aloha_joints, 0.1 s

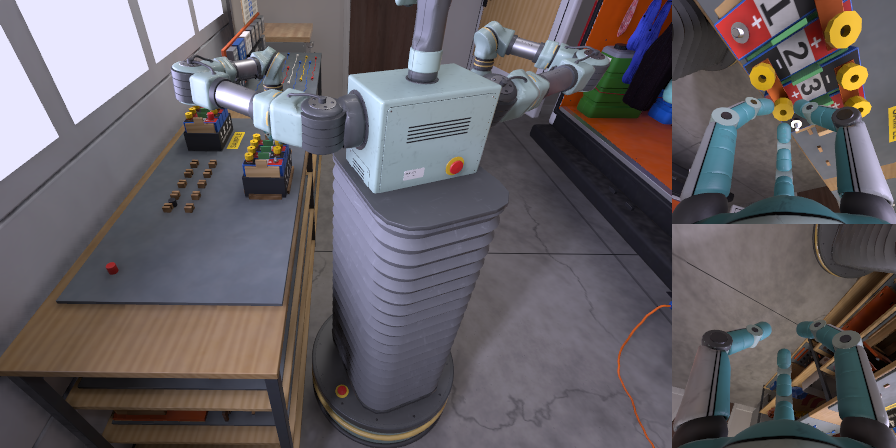R joints 117 85 -105 126 -123 122 108, 328 -422 232, 0 0 -100, 33 94 0, 34, tips 0 -25 146, 22 12 147, -22 12 147. L joints 97 45 -98 106 -119 103 99, 486 228 174, 0 0 -100, 33 94 0, 27, tips 0 21 146, 19 -11 147, -19 -11 146. Torso joints 380. Base. Camera -640 439 729, 72 -27 -64, -35 -94 1
[1.685, 0.784, -1.709, 1.843, -2.076, 1.805, 1.720, 0.19, 0.000, 0.021, 0.146, 0.019, -0.011, 0.147, -0.019, -0.011, 0.146, 2.045, 1.484, -1.834, 2.192, -2.148, 2.125, 1.889, 0.24, 0.000, -0.025, 0.146, 0.022, 0.012, 0.147, -0.022, 0.012, 0.147, 0.380, 0.000, 0.000, 0.000]

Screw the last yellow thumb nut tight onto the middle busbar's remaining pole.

[1.620, 0.787, -1.616, 1.847, -2.153, 1.888, 2.369, 0.19, 0.000, 0.021, 0.147, 0.019, -0.011, 0.147, -0.019, -0.011, 0.146, 2.045, 1.484, -1.834, 2.191, -2.148, 2.125, 1.889, 0.24, 0.000, -0.025, 0.146, 0.022, 0.013, 0.147, -0.022, 0.013, 0.147, 0.380, 0.000, 0.000, 0.000]
